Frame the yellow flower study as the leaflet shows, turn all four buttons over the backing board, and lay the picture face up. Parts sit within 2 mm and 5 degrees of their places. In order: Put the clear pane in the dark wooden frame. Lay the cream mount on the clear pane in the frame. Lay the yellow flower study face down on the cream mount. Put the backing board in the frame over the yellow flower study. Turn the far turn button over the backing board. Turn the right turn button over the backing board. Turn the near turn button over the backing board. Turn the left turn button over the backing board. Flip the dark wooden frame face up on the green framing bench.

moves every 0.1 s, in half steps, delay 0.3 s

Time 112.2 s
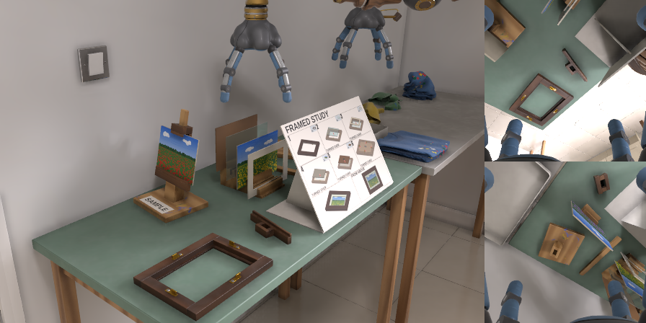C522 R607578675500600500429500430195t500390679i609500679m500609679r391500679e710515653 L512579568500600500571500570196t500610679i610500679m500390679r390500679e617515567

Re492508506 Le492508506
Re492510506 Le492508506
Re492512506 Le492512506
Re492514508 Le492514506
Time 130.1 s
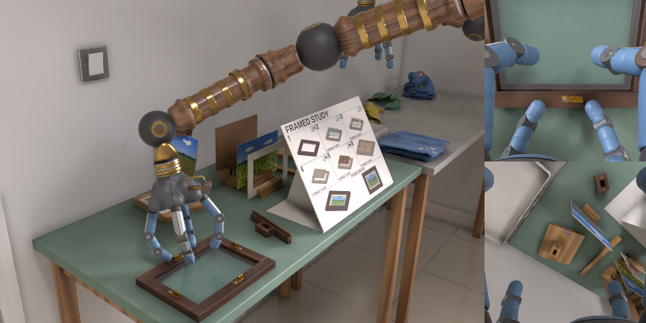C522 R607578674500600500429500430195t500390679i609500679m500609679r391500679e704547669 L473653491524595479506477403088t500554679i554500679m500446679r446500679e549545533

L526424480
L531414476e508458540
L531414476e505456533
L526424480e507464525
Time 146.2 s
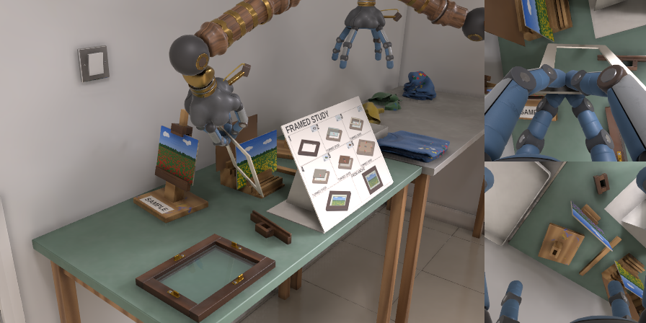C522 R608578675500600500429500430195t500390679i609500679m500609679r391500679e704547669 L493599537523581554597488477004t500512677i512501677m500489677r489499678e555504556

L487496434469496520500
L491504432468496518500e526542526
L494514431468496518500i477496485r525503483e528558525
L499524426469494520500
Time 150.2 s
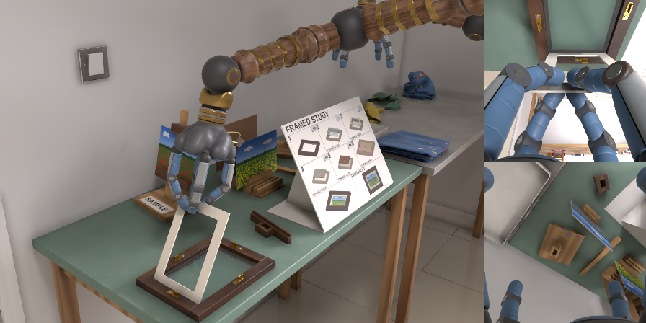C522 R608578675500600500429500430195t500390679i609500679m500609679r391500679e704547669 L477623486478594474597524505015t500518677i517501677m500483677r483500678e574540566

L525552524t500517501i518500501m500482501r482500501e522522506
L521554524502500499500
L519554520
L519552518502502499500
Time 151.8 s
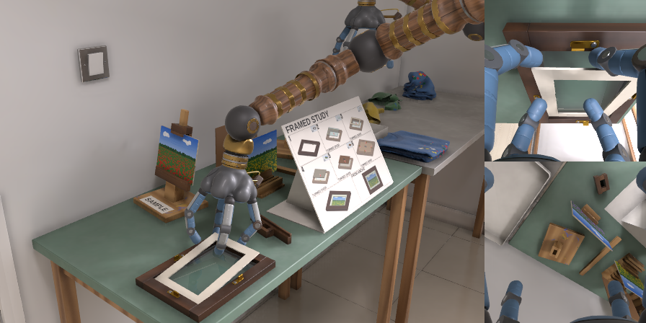C522 R608578675500600500429500430195t500390679i609500679m500609679r391500679e704547669 L489653500479595477597522506081t500551679i550500679m500450679r450500679e588554569

L509486505t500499500
L505474502501500497500e494482507
L504456494506500493500e473464503
L503440486513500490500e455452497
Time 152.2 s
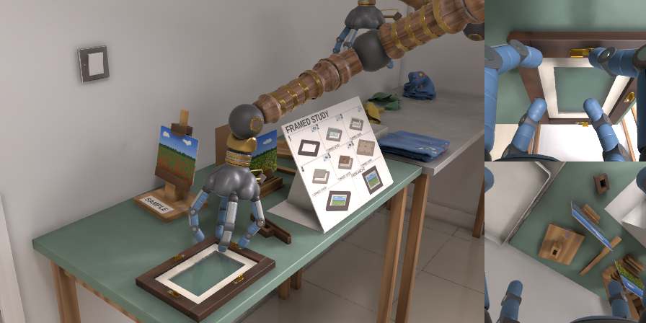C522 R608578675500600500429500430195t500390679i609500679m500609679r391500679e704547669 L491653502479595477597522505081t500550679i550500679m500450679r450500679e590554571

L502424480520500485500e439440489
L502412475520500481500e426432480
L502412475520500481500e428432474
L503422477519500483500e435440471
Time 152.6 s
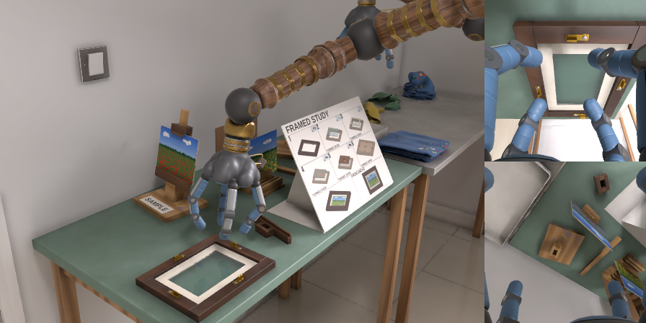C522 R608578675500600500429500430195t500390679i609500679m500609679r391500679e704547669 L492642501485597483598517506080t500549679i550500679m500450679r450500679e586546572

L502442484514498487500e453456477
L502464490509498492500
L500482496
hold
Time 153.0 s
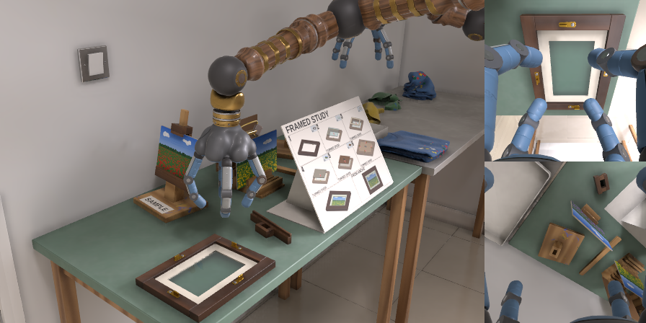C522 R608578675500600500429500430195t500390679i609500679m500609679r391500679e704547669 L493624497497600497600503508080t500549679i550500679m500450679r450500679e571532568

hold
hold
L506494513500496500500t500494500i494500500m500506500r506500500
L510488533500490500500t500489500i488500500m500512500r512500500
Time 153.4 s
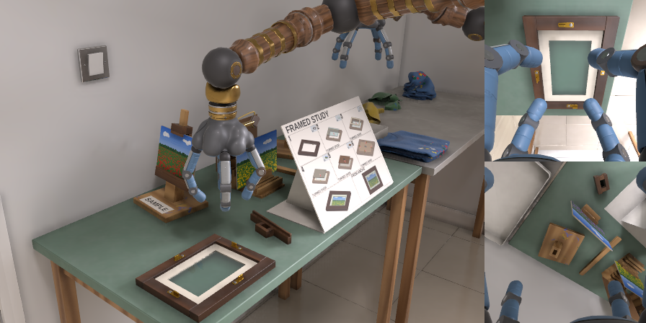C522 R608578675500600500429500430195t500390679i609500679m500609679r391500679e704547669 L493621497500600500600500508080t500549679i550500679m500450679r450500679e568528565

L515476561500480500500t500488500i487500500m500513500r512500500
L521466585500468500500t500488500i487500500m500513500r513500500e549464549
L526458600500460500500t500488500i487500500m500513500r513500500e558454554
L528454610500454500500t500488500i487500500m500513500r513500500e563458551
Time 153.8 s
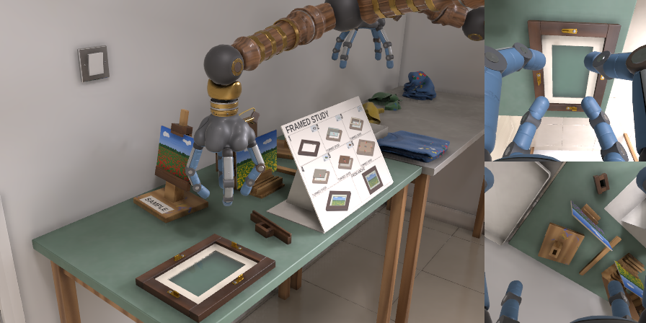C522 R607578674500600500429500430195t500390679i609500679m500609679r391500679e704547669 L494620502500600500599500514065t500542679i542500679m500457679r457500679e570527568

L528454612499450498500t500497499i495500498m500505498r505500498e569462549
L528456610500448500500t500492496i487500494m500514494r513500494e566466541
L526458611502446499500t500497500i497500500m500504500r504500500e563466536
L526462611502444499500t500494498i491500497m500509497r508500497e558468529
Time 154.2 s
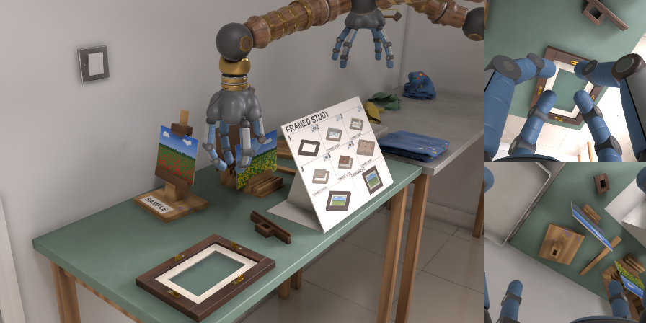C522 R608578675500600500429500430195t500390679i609500679m500609679r391500679e704547669 L499611525499600500589501545036t500527679i528500680m500472680r472500680e583518579

L525466613502444499500t500491496i486500493m500514493r514500493e557474526
L526472615502444499500t500502501i502500501m500498501r498500501e555480522
L526480615500444500500t500499500i498500500m500503500r502500500e549484518
L526490617500446500500t500505504i510500506m500490506r491500506e543492514
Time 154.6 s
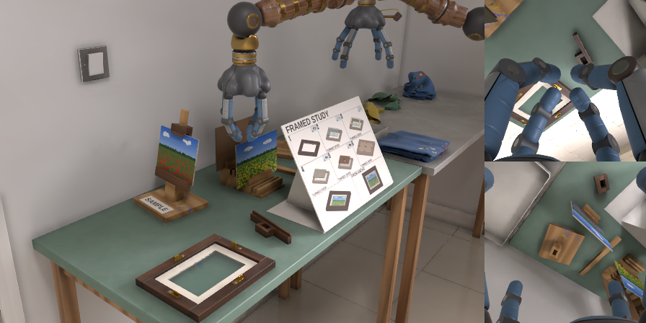C522 R608578675500600500429500430195t500390679i609500679m500609679r391500679e704547669 L505602550499600500563500578022t500522677i520500676m500481676r480500676e598510588

L528504616502450499500t500499500i499500500m500501500r500500501e537506510
L527514613502452499500t500502502i505500503m500494503r495500503e529512507
L524530601503458501500m500496501e524520505
L519536585503466501500t500502501e512528502
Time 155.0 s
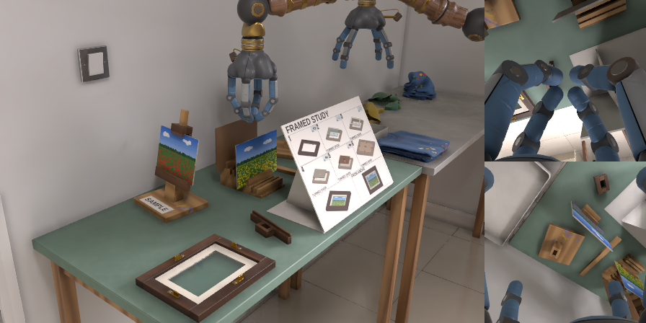C522 R608578675500600500429500430195t500390679i609500679m500609679r391500679e704548669 L511598577500600499525501597021t500522678i519500677m500481677r481500677e611506593

L512528558502476499500e504522498
L509520531502486499500i501500500e495514498
L505510511503494501500
hold
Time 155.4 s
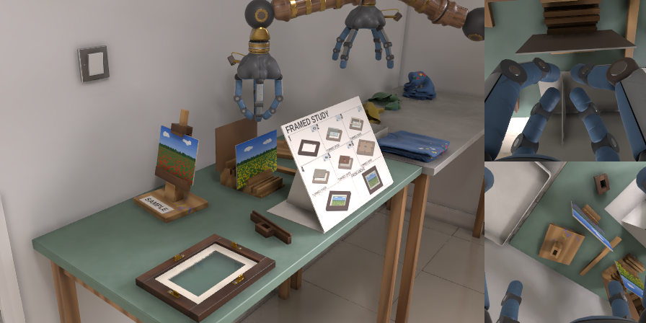C522 R608578675500600500429500430195t500390679i609500679m500609679r391500679e704547669 L516605599500600499496501600026t500523679i522500679m500477678r477500679e618509594

hold
hold
hold
hold
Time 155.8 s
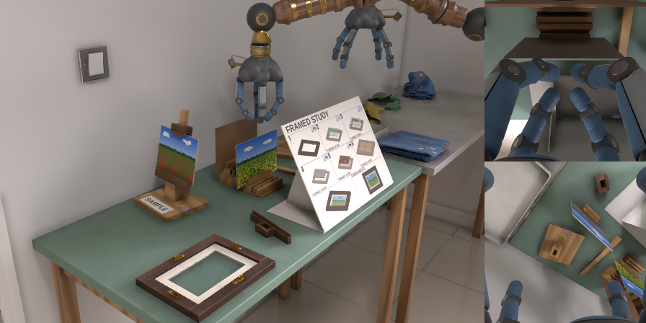C522 R608578675500600500429500430195t500390679i609500679m500609679r391500679e704547669 L517607602500600500492500600027t500523679i523500679m500477679r477500679e619511594

L498500496
L498500494
hold
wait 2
L501512497
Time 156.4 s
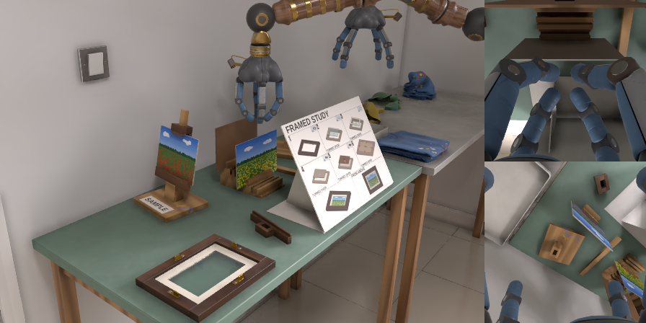C522 R608578675500600500429500430195t500390679i609500679m500609679r391500679e704547669 L516607602500600500492500600027t500523679i523500679m500477679r477500679e618511594

L501530497
L498550496
L498558496e483536492
L501552497e482528493
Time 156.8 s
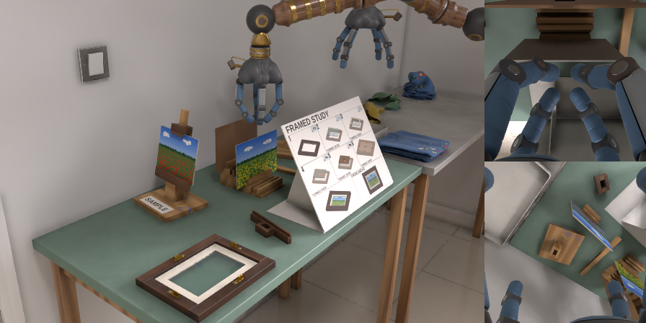C522 R608578675500600500429500430195t500390679i609500679m500609679r391500679e704547669 L516609602500600500492500600027t500523679i523500679m500477679r477500679e618511594

L501540497t500498500i497500500m500502500r503500500
L501526497t500495500i495500500m500504500r505500500
L501516497i495500500m500504500r505500500
L500508496t500495500i495500500m500505500r506500500
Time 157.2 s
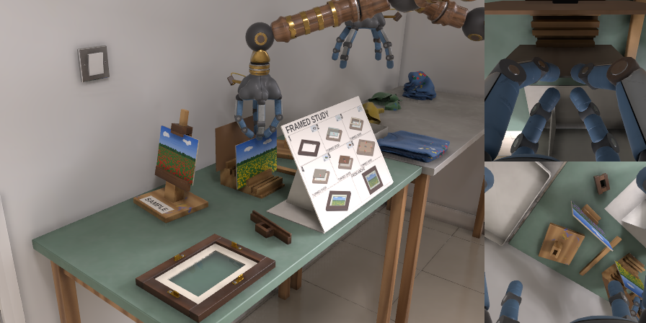C522 R608578675500600500429500430195t500390679i609500679m500609679r391500679e704547669 L516621602500600500492500600027t500523679i523500679m500477679r477500679e616518593

Lt500495500i494500500m500505500r506500500
Lt500495500i494500500m500505500r506500500
Lt500495500i494500499m500505500r506500499
Lt500495500i494500499m500505500r502500499
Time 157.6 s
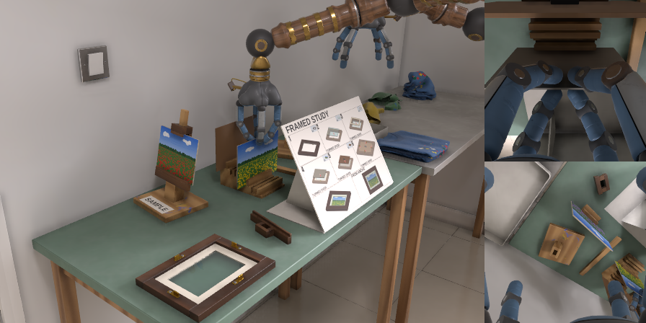C522 R608578675500600500429500430195t500390679i609500679m500609679r391500679e704547669 L516624602500600500492500600017t500518679i518500679m500481679r483500679e616521593

Lt500501500i499500499m500503500
L501496497t500495496i491500495m500508495r511501494
L501484497t500489492i483499489m501516489r519501489
L499466498t500484490i477499485m501521485r524501485
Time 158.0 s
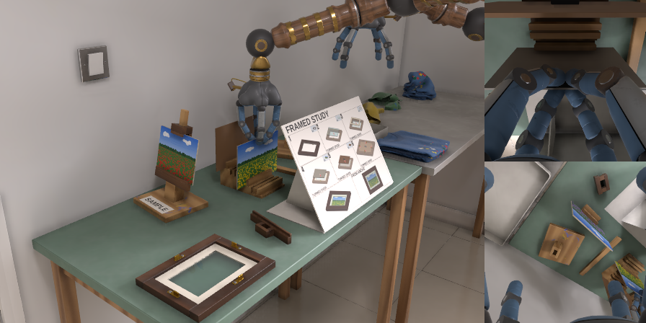C522 R608578675500600500429500430195t500390679i609500679m500609679r391500679e704547669 L516624602500600500492500600008t500513680i513500680m500485680r486499680e616521593

L499438498i478499486m501519487r522501486
L501412497t500486492i479499487e501452506
L500396496r521502487e502440506
L499388494499504498500e499442503
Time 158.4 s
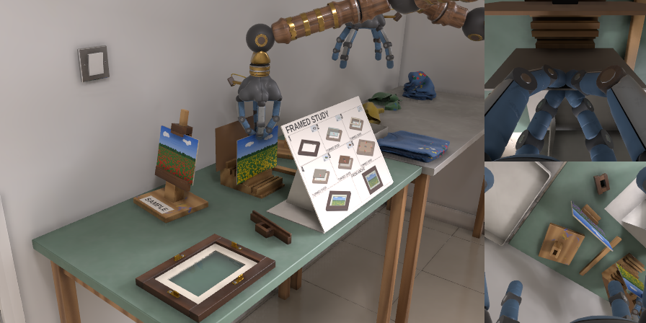C522 R608578675500600500429500430195t500390679i609500679m500609679r391500679e704547669 L516619602499600500492500600005t500512678i511501678m500488677r489499678e617519593

L494384481501516497500e489440500
L489388464503526497500e481436495
L482396443506536493500
L474406424506544493500
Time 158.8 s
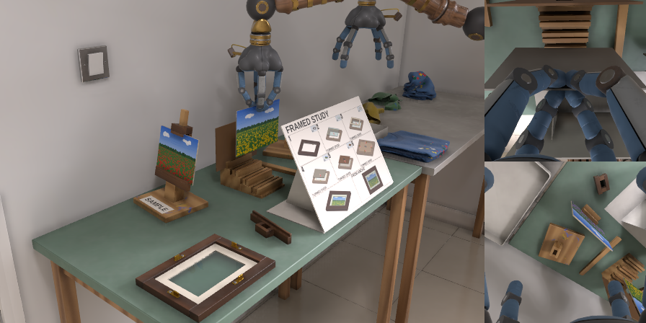C522 R608578675500600500429500430195t500390679i609500679m500609679r391500679e704547669 L516596601499600501495499600005t500512678i511501678m500488677r489499678e619506595

L469420409508552492500e439446479
L467434399509558492500e425450471
L464450391509562492500e418460466
L463464388509566492500e411472460
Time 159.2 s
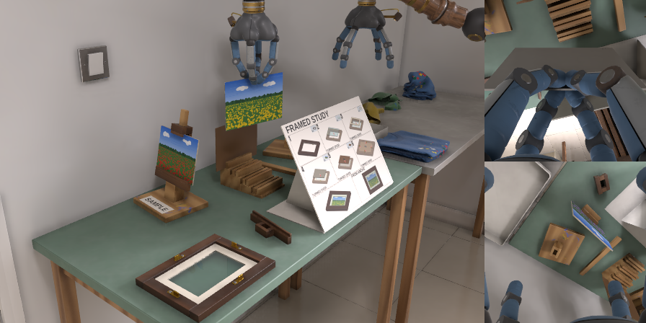C522 R608578675500600500429500430195t500390679i609500679m500609679r391500679e704547670 L512574588504600505524494597005t500512678i511501678m500488677r489499678e614492593

L463476389509568492500i479498487r521503487e407480455
L465488393509568492500e408490453
L467500397509570492500e409502450
L467510399512570493500e414506448
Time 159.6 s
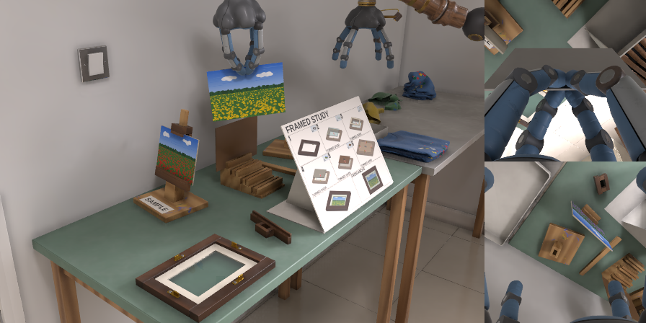C522 R608578675500600500429500430195t500390679i609500679m500609679r391500679e704547669 L504564565513599509567485573005t500512678i511501678m500488677r489499678e598481586

L468518400512568493500e418514446
L469526402510568493500e422520446
L471536406510568493500e430528448
L472542410510568493500r521504487e434534448
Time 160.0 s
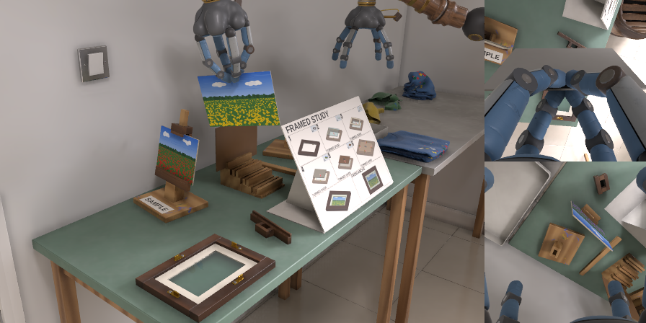C522 R608578675500600500429500430195t500390679i609500679m500609679r391500679e704547669 L497565542523597508593475527005t500512678i511501678m500488677r489499678e579479575

L473552412510568493500e439542448
L474560413510568493500e446548451
L475570417510568493500e451550451
L476576419508568494500e453554453
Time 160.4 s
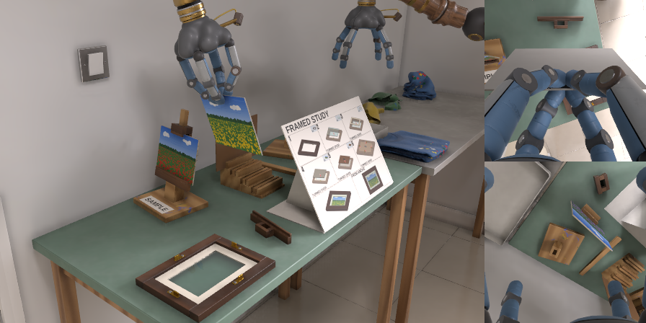C522 R608578675500600500429500430195t500390679i609500679m500609679r391500679e704547669 L490573521531595501592470475005t500512678i511501678m500488677r489499678e563484563

L478584424509564496500e462558457
L481592430509558496500e467564458
L483596435507552497500e468570457
L484598442507546497500e475566456
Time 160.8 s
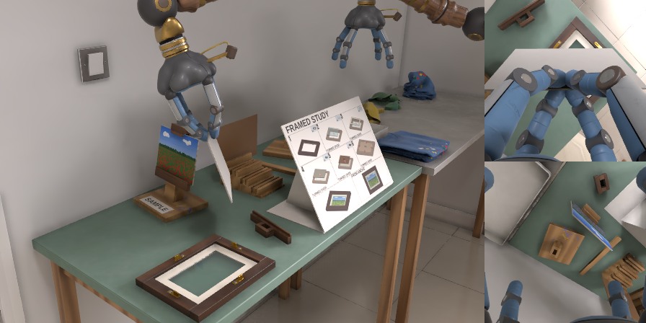C522 R607578674500600500429500430195t500390679i609500679m500609679r391500679e704547669 L484590502535593491565469430005t500512678i511501678m500488677r489499678e552494552

L486594452506536499500m502518489r521505487
L492584460504526500500
L495558474501516502500
L498532486501508502500
